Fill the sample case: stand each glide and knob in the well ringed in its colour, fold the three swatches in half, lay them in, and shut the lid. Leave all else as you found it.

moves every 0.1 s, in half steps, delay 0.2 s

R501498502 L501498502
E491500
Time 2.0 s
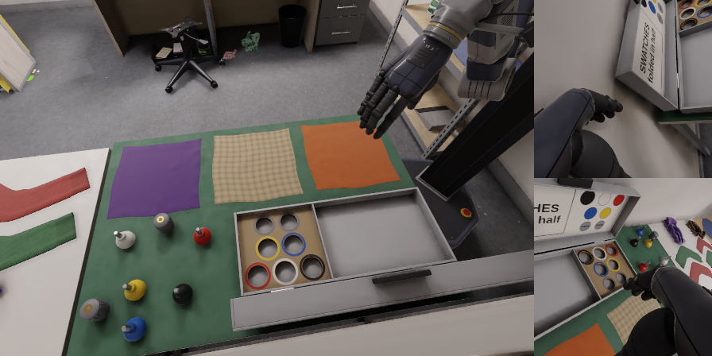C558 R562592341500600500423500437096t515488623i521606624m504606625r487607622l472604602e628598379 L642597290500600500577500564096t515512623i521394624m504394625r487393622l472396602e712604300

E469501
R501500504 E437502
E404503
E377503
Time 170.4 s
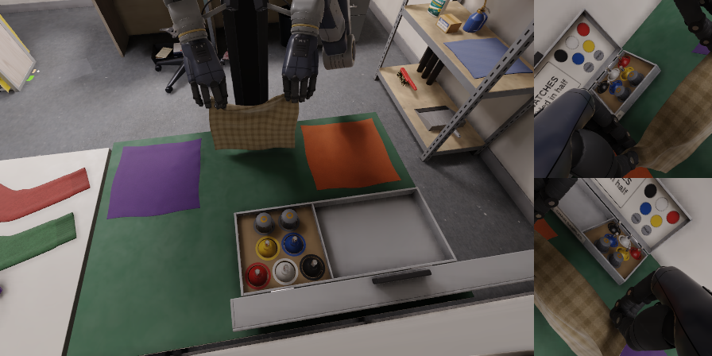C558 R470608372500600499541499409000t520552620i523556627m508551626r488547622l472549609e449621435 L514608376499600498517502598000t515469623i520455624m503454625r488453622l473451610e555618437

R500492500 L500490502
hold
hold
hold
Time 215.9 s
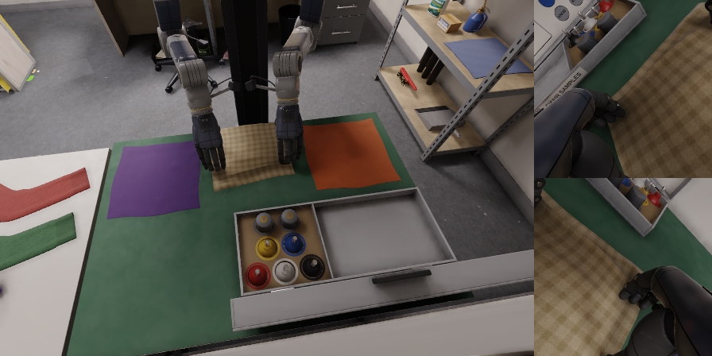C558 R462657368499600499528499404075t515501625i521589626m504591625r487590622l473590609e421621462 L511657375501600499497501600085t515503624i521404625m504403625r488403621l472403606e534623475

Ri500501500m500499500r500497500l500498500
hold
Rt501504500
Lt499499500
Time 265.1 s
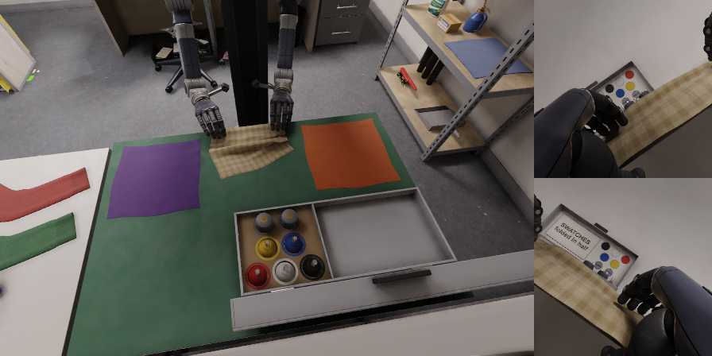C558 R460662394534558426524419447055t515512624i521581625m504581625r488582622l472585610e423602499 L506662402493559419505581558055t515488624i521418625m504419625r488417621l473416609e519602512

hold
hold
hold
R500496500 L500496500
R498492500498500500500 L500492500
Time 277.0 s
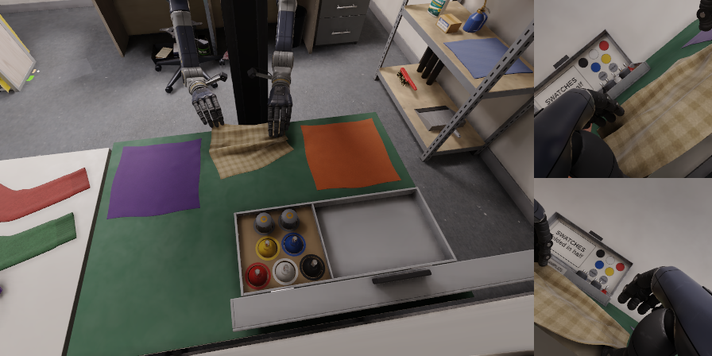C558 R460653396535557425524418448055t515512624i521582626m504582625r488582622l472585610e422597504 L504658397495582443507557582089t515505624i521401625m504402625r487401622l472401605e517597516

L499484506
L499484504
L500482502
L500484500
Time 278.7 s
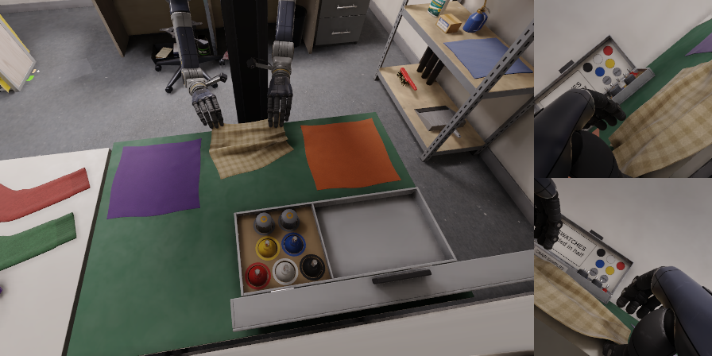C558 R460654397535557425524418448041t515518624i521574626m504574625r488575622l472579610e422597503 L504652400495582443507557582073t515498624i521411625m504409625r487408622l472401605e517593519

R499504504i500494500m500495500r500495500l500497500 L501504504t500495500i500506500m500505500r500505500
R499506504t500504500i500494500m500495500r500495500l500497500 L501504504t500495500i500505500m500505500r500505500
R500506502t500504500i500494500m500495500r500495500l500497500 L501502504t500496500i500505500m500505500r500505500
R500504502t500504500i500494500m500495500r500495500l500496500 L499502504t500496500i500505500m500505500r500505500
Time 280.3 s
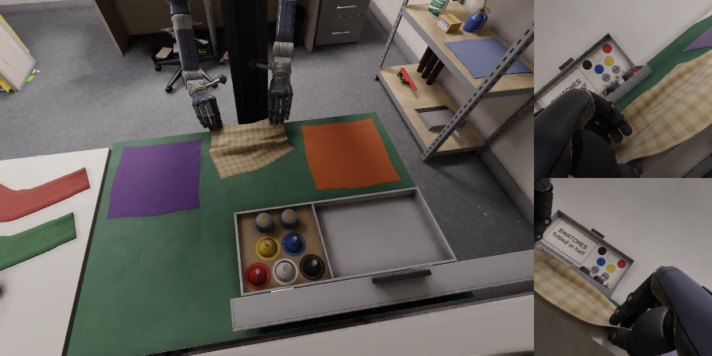C558 R459657400535557425524418448001t515533625i521548625m503550627r487549622l473556610e422598503 L505655404495582443507557582029t515479624i521435625m504436626r488434622l472397603e518591521

Rt502525490i498487494m501492495 L499504504t500496500i500504500m500506500r500505500
Rt502526489i497485493 L501502504t499496500i500505500m500506500r500505500
L501502504t499496500i500505500m500506499r500505500
L501504504t500496500i500505500m500506499r500506500
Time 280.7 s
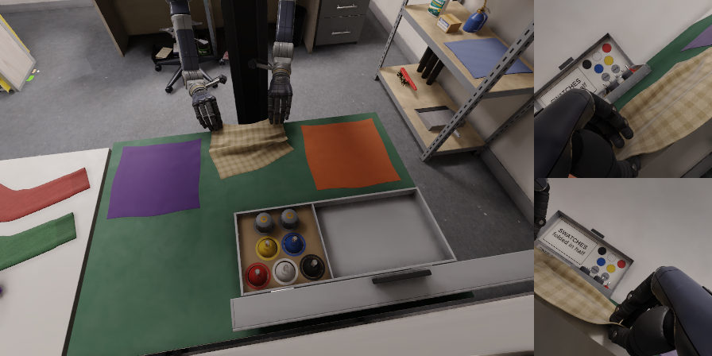C558 R459657400535557425524418448000t515535625i521550625m503550626r488547622l472549609e422598503 L505656405495582443507557582017t516474624i521440625m504444626r488440622l472397603e518591521

Ri494486494 L501504504t500496500i500505500m500506500r500506500
Rt501526490i494487494 L499502504t500496500i500505500m500505500r500506500
L500502502t500496500i500505500r500506500
Lt500496500i500506499r500505500
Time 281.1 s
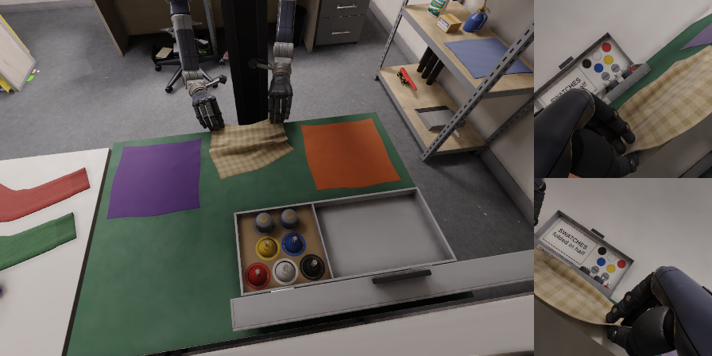C558 R459657400535557425524418448000t516535625i523548625m503551627r488547622l472549609e422598503 L505657406495582443507557582004t515469624i521447626m504452626r488448622l472397603e518590522

Ri502487494 Lt500495500
Lt500494500
Lt500493499
Lt500491499
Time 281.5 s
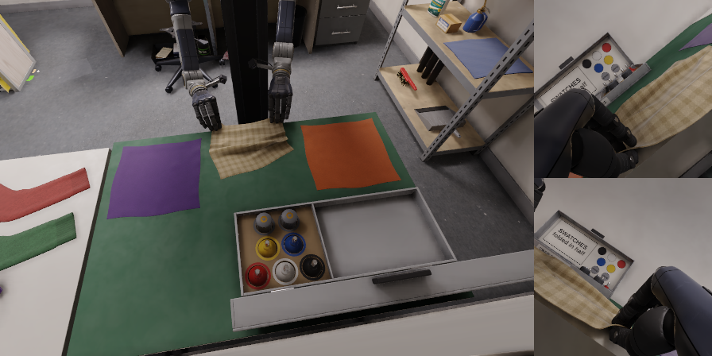C558 R459657400535557425524418448000t514534625i518548624m503550626r488547622l472549609e422597503 L505657406495582443507557582001t515467625i521451625m504452626r488453622l472397603e518590522

Lt501491498i499504499m500503499
Lt501483494i499509496m501505497
Lt502475490i498514494m501508496
L502502500t503473489i498515493m501508495
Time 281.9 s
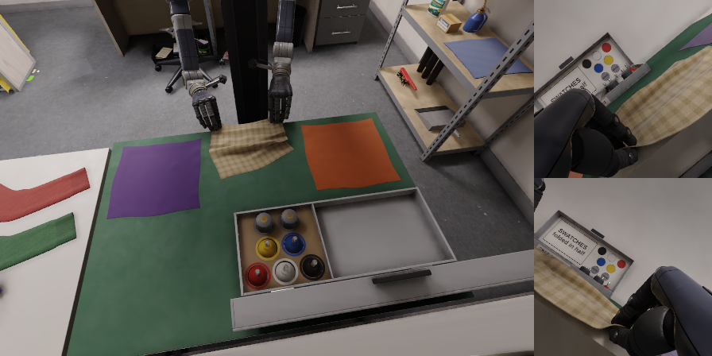C558 R459657400535557425524418448000t514534625i518548624m503550626r488547622l472549609e422597503 L505657406495582443507557582000t515464625i522450625m504451626r488453622l472397603e518590522

hold
Lt504476490m501508496
hold
hold
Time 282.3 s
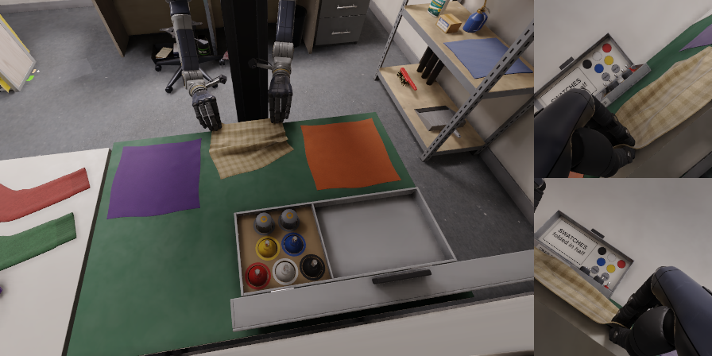C558 R459657400535557425524418448000t514534625i518548624m503550626r488547622l472549609e422598503 L505657406495582443507558581000t513461624i518450625m503452626r488453622l472397603e518590522

hold
R501490496504500503500 L502492498
R503476494508500503500 L503480496
R503462492509502505500 L503468492500498500500
R503454490511502506500 L501460490t504477490
R502454488511502506500 L502456486502498500500
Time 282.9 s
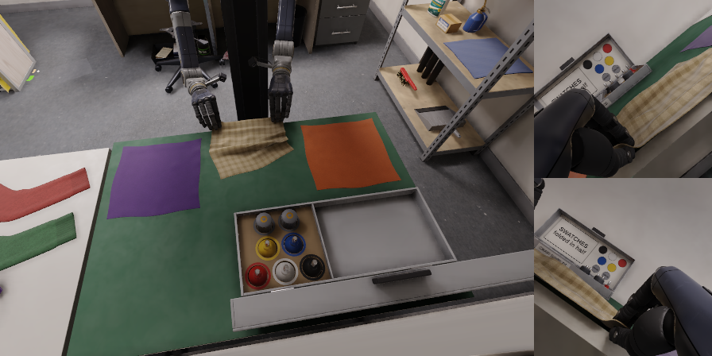C558 R459655399534559427525420446000t514534625i518548624m503550626r488547622l472549609e421596504 L505655406495582443507557582000t513461624i518450625m503452626r488453622l472397603e518590522

R502454484509502505500 L502456484
R503454480509500505500 L503456482504500501500
R505456479510500503500 L505456479504500501500
R503456476510500503500 L505456477504500499500
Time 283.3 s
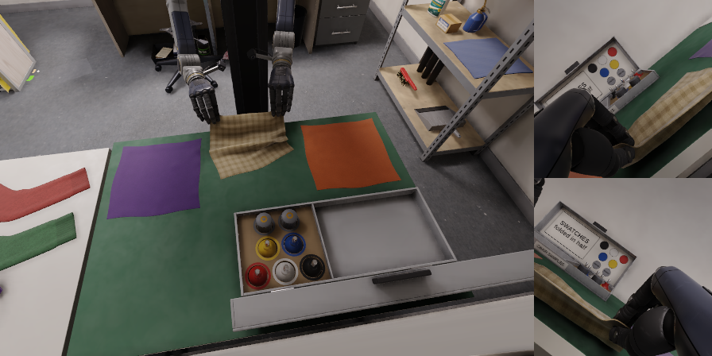C558 R459646397530566432527425439000t514534625i518548624m503550626r488547622l472549609e419590508 L505646403496582444506557582000t513461624i518450625m503452626r488453622l472397603e517587523

R503456476511500506500 L503458476504500499500
R504458474511500506500 L504458474504500501500
R504458472509500505500 L504458474504500501500
R506458471509500505500 L504458472506500499500
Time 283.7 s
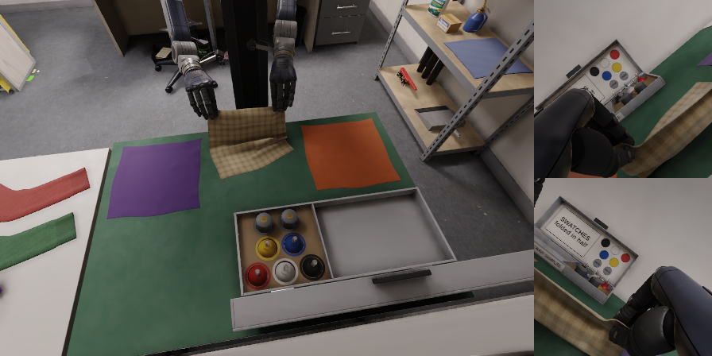C558 R460635391528574438530432433000t514534625i518547624m503550626r488547622l472549609e411589506 L506635398496585447506553584000t513461624i518450625m503452626r488453622l472397603e516590522

R506458473510502503500 L504460472
R504458472508502503500 L504460474504500501500
R504458472507500505500 L504458474504500501500
R504458472507500505500 L506458475504500501500e499540464
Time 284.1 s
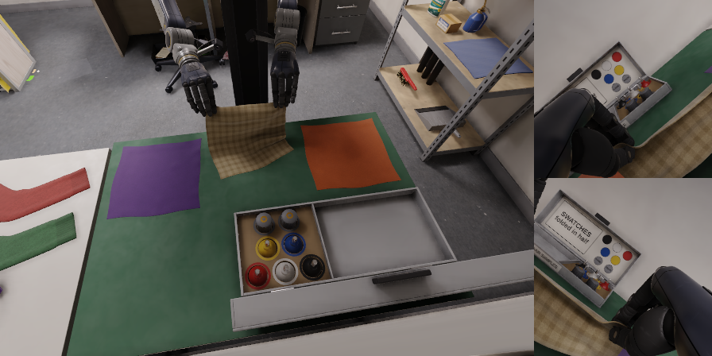C558 R461627386525578443532438428000t514534625i518547624m503550626r488547622l472549609e404592501 L506627393497586450506550586000t513461624i518450625m503452626r488453622l472397603e514593518

R504460472508500503500 L506460475504500501500e510548457
R506460473508500503500 L504460472e516552448
R506458473507502505500 L504460472504500499500
R506460473507502505500 L506460473
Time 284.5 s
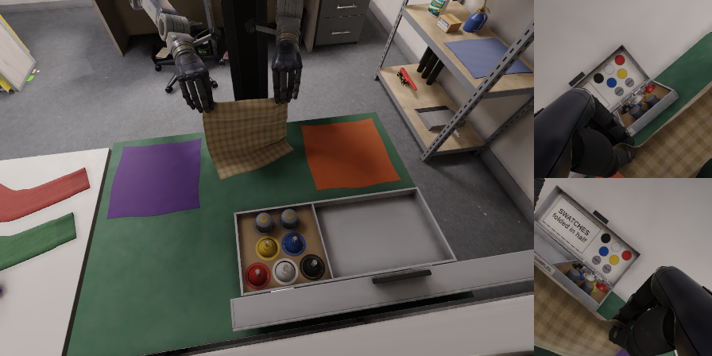C558 R461619380524582448533443425000t514534625i518547624m503550626r488547622l472549609e395598489 L507619387496588453506548588000t513461624i518450625m503452626r488453622l472397603e514602510

R506460473507500505500e510546427 L506460473504500501500
R504460470507500505500e527550425 L504460472
R504462470508500503500e551556428 L504462472502500500500e523546406
R505468477506500503500e565552441 L505468477504500501500e529540409
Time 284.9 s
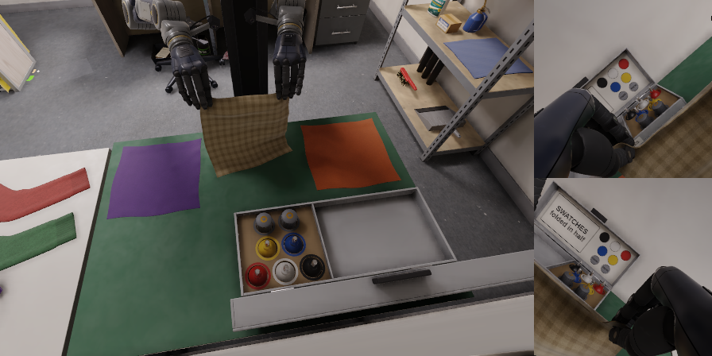C558 R463609373520586454535449421000t514534625i518547624m503550626r488547622l472549609e397610470 L508609380497589455506545589000t514461624i518450625m503452626r488453622l472397603e517615491

R505472480504500503500e574544452 L505474480e527528423
R505474482504502503500e585538456 L504476484502502500500e507514438
R503472480504502503500e614536452 L503474482e463498450
R504468474504500503500e655528447 L504468474500500500500e421482456
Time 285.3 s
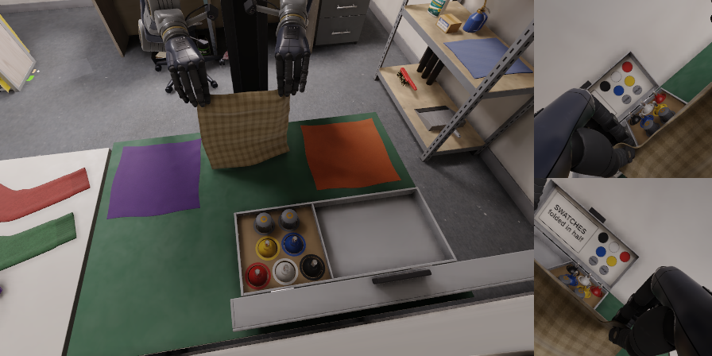C558 R463602368519588457536453419000t514534625i518547624m503550626r488547622l472549609e413620458 L509602375497590457506543590000t514461624i518450625m503452626r488453622l472397603e521621474

R504466472e674510440 L505464468e406470452
R505464468502500502500e661488434 L507462469e417466448
R507464469502500502500e635474428 L507464469
R507464469e605464428 L507464469e432458450
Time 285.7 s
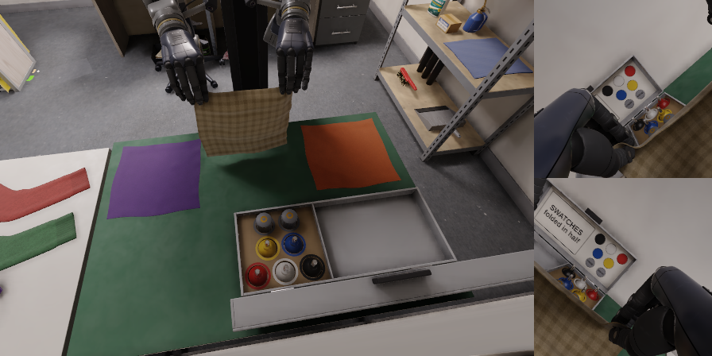C558 R464596362518590460536456418000t514534625i518547624m503550626r488547622l472549609e447623446 L510596369497591458506542591000t514461624i518450625m503452626r488453622l472397603e503616464

R504468472502500500500e576466438 L506468471e434452456
R502472474 L503472476e442452465
R503478480 L503480482e457460476
R502484488 L504486488e470470484
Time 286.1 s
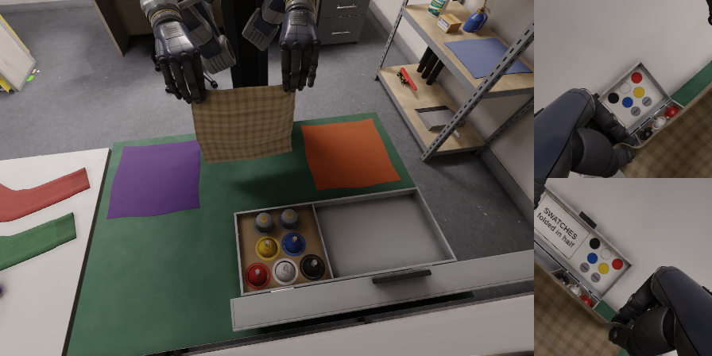C558 R465589355517591461537458417000t514534625i518547624m503550626r488547622l472549609e465616433 L511589362496591458506542591000t514461624i518450625m503452626r488453622l472397603e489606454

R501490494500500502500 L503492494e483482490
hold
hold
hold
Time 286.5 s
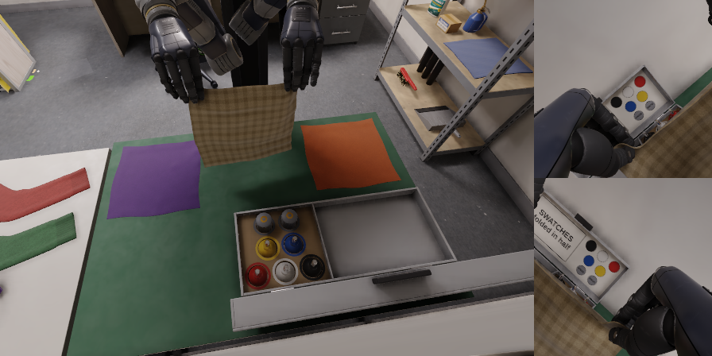C558 R466586352517591461537458417000t514534625i518547624m503550626r488547622l472549609e468613429 L511586359496591458506542591000t514461624i518450625m503452626r488453622l472397603e485602451

hold
hold
R501500504 L501498506
hold
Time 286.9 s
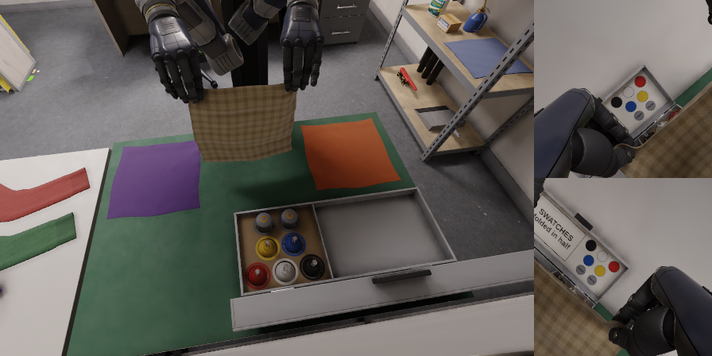C558 R466586352517591461537458417000t514534625i518547624m503550626r488547622l472549609e468613429 L511586359497591458506542590000t514461624i518450625m503452626r488453622l472397603e485602452

hold
R499498504
L500500502
hold
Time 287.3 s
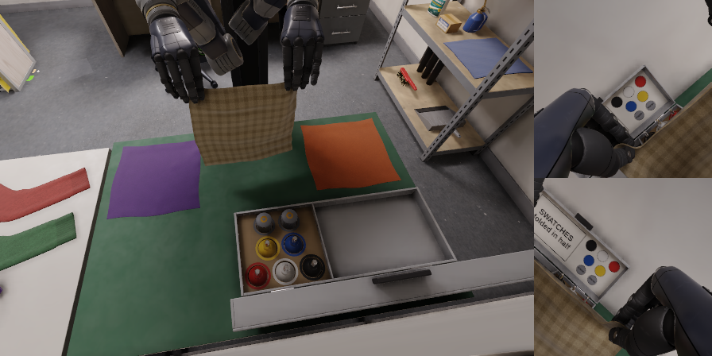C558 R466586352517591461537458417000t514534625i518547624m503550626r488547622l472549609e467614429 L511586360497591458506542590000t514461624i518450625m503452626r488453622l472397603e485602452

hold
hold
hold
hold
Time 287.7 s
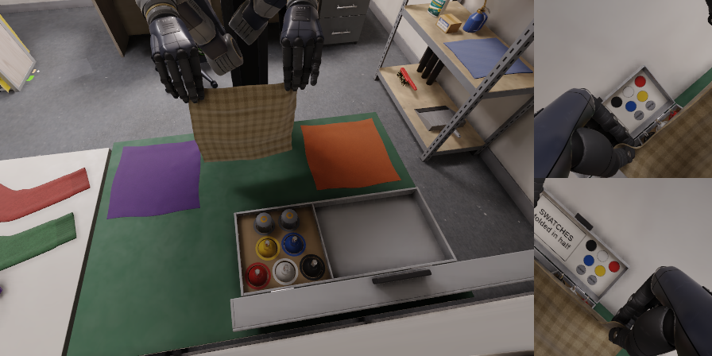C558 R466586353517591461537458417000t514534625i518547624m503550626r488547622l472549609e467614429 L511586360497591458506542590000t514461624i518450625m503452626r488453622l472397603e485602452

hold
hold
hold
hold
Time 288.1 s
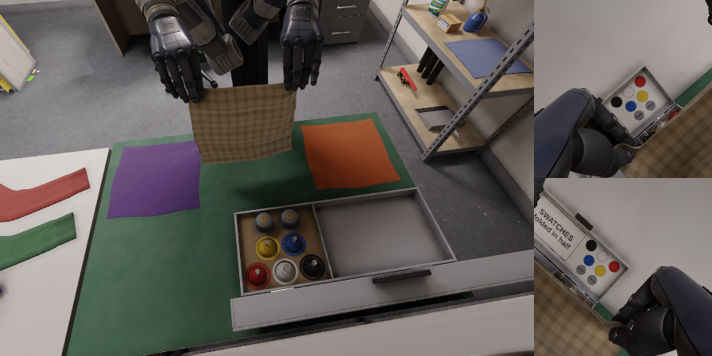C558 R466586353517591461537458417000t514534625i518547624m503550626r488547622l472549609e467614429 L511586360497591458506542590000t514461624i518450625m503452626r488453622l472397603e485602452

hold
hold
hold
hold
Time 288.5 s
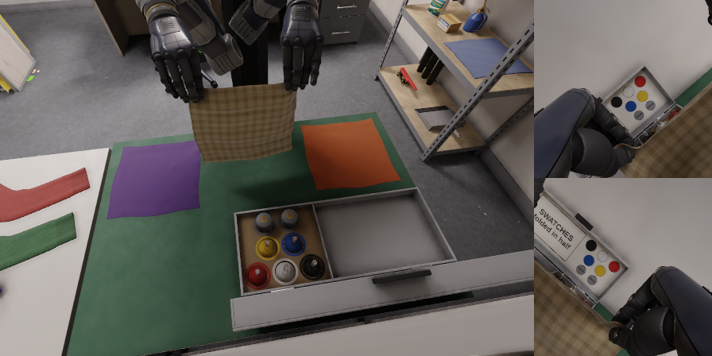C558 R466586353517591461537458417000t514534625i518547624m503550626r488547622l472549609e467614429 L511586360497591458506542590000t514461624i518450625m503452626r488453622l472397603e485602452

hold
hold
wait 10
R503502507496500497500 L503502507496500499500
R507504511491500495500 L508504511490500501500
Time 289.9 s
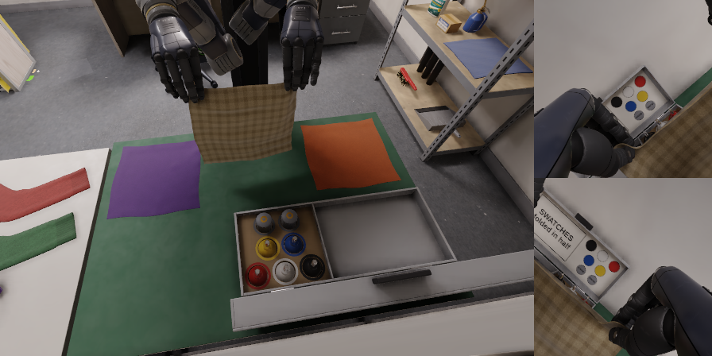C558 R466586353517591461537458417000t514534625i518547624m503550626r488547622l472549609e467614429 L511586360497591458506542590000t514461624i518450625m503452626r488453622l472397603e485602452

R510506518487500494500 L512506516484500500500
R513506520483500493500 L514508518482500501500
R512508516481500491500 L514508516480500501500
R510508514481500491500 L514508514480500501500
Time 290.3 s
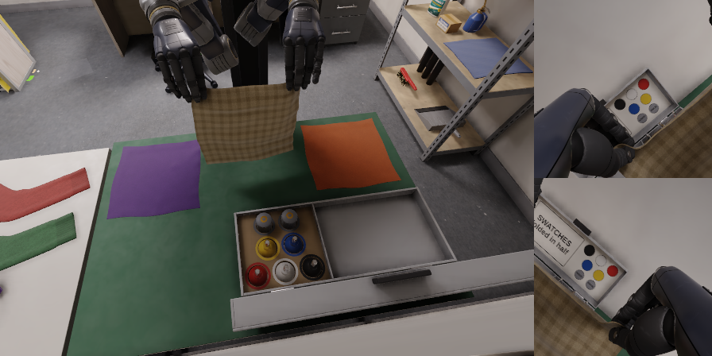C558 R467587355520587455535451421000t514534625i518547624m503550626r488547622l472549609e458620440 L513588362497587450506550587000t514461624i518450625m503452626r488453622l472397603e493609460

R510506512481500491500 L512508512480500501500
R511506510481500491500 L513506510480500501500
R511504508481500491500 L513504508480500501500
R509504505479500491500 L511504506480500501500
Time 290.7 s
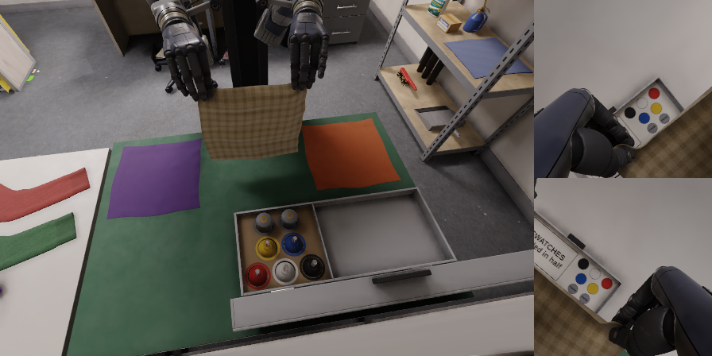C558 R470589356524580445532439427000t514534625i518547624m503550626r488547622l472549609e438624450 L515589364496579439506561579000t514461624i518450625m503452626r488453622l472397603e505616469

R507504505479500491500 L509504505480500501500
R507504505483500492500 L509506505482500501500e513490548
R510502501489500494500 L512504500488498500500e521500523
R511500493 L511502492e525510495
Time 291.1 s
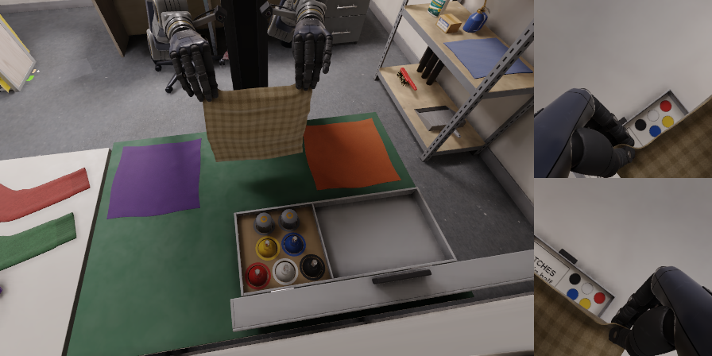C558 R472589357530568433528426438000t514534625i518547624m503550626r488547622l472549609e409619458 L518589364494568427505574567000t514461624i518450625m503452626r488453622l472397603e514617484

R511500477500500500500 L513500480e529518468
R511498465 L511498467502500500500e539522451
R512498455502500500500 L512498455
R513498449 L513500449502502500500
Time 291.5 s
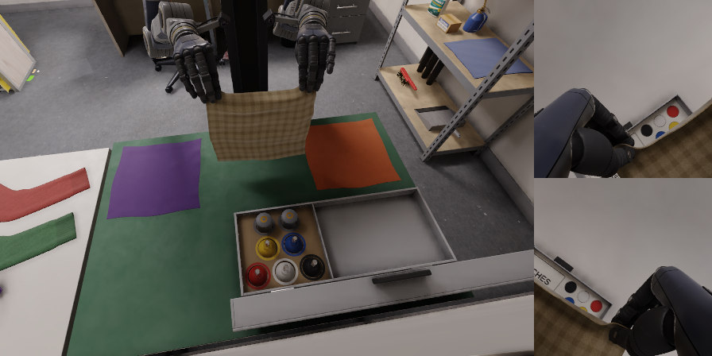C558 R474589355531565431526424441000t514534625i518548624m503550626r488547622l472549609e412620457 L519590362495565424505576565000t514461624i518450625m503452626r488453622l472397603e518619481

R514500447502500500500 L514504447502502498500
R512500447 L514502447502500498500e643498421
R512498447e624488467 L512498447e608486424
R508498447500500502500e604482462 L507494449e574482432
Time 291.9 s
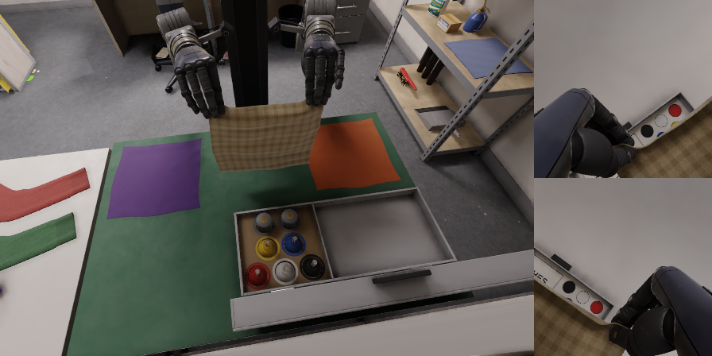C558 R477590342531566432526425439000t514534625i518548624m503550626r488547622l472549609e440624450 L523590349495567426506575566000t514461624i518450625m503452626r488453622l472397603e548623462

R505498454 L505496454
R503498466 L503496464500500500500
R503498480500500500500 L501496480
L501498494
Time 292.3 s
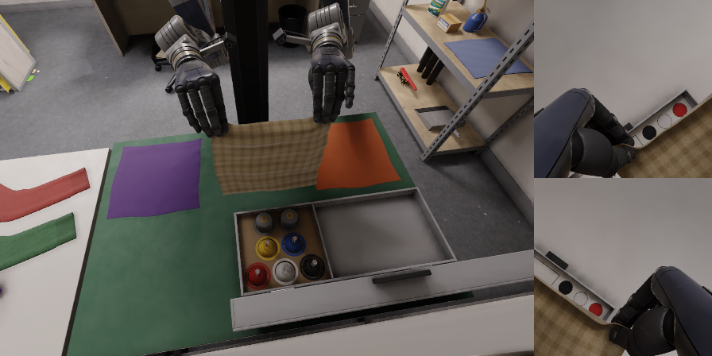C558 R479590332531567432527426439000t514534625i518548624m503550626r488547622l472549609e455621444 L525590339495567426506574567000t514461624i518450625m503452626r488453622l472397603e559620452

hold
hold
R498498502
hold
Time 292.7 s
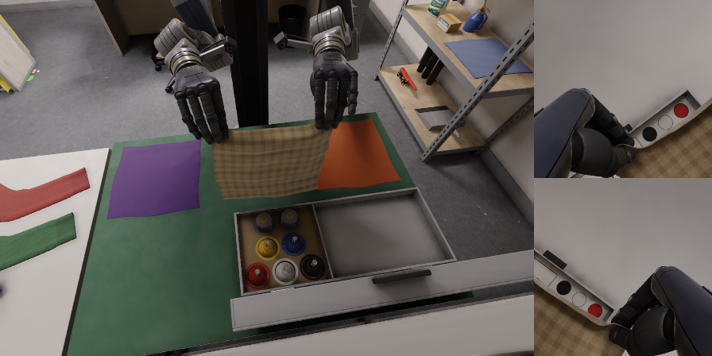C558 R479590329531567432527426439000t514534625i518548624m503550626r488547622l472549609e458620441 L525590336495567426506574567000t514461624i518450625m503452626r488453622l472397603e561619449

hold
hold
hold
R497498504 L498496502
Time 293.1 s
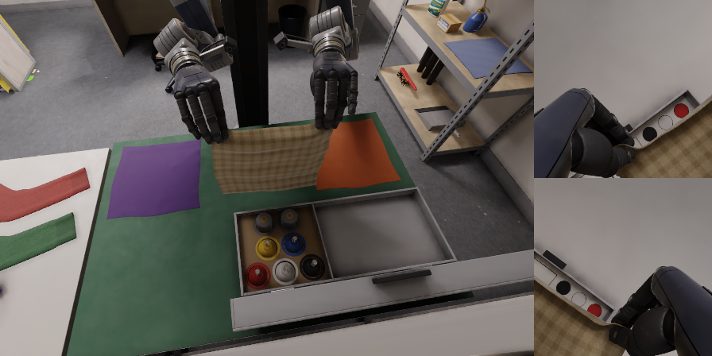C558 R479590329531567432527426439000t514534625i518548624m503550626r488547622l472549609e458620441 L525590336495567426506574567000t514461624i518450625m503452626r488453622l472397603e561619449

hold
L498498502
hold
hold
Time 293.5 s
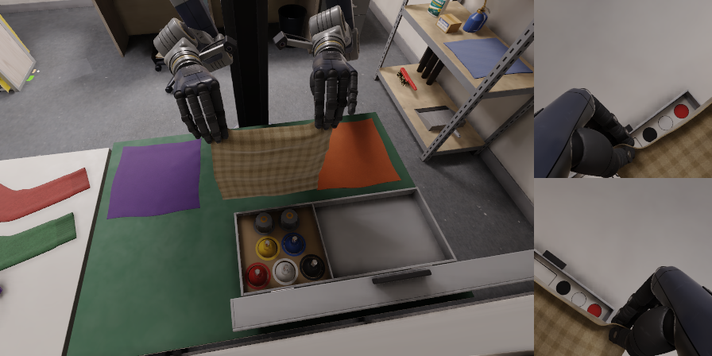C558 R479590329531567432527426439000t514534625i518548624m503550626r488547622l472549609e458620441 L525590336495567426506574567000t514461624i518450625m503452626r488453622l472397603e561619448

hold
hold
hold
B500502500
